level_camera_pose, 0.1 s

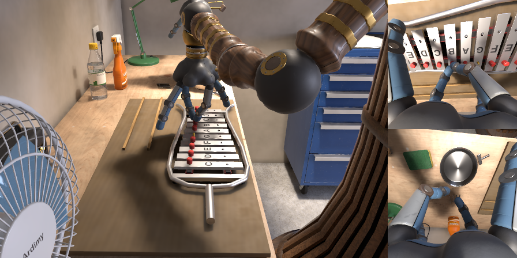R 9 320 1448, 0 100 0, -66 0 -75, 23, tips 0 -21 179, 143 0 160, 0 21 179, -145 0 158. L 7 422 946, -1 100 0, 64 1 -77, 0, tips 0 5 178, 130 0 169, 0 -9 179, -129 0 170. Base. Camera 499, 0 44 90, 100 0 0
R502580612500600500434500425023t500500500i500500500m500500500r500500500 L502605487499600500564501423000t500500500i500500500m500500500r500500500 B500500500

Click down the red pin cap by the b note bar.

Ri504500496 L502609487499600500564500423000t500487491i496500503m500522486r503500503
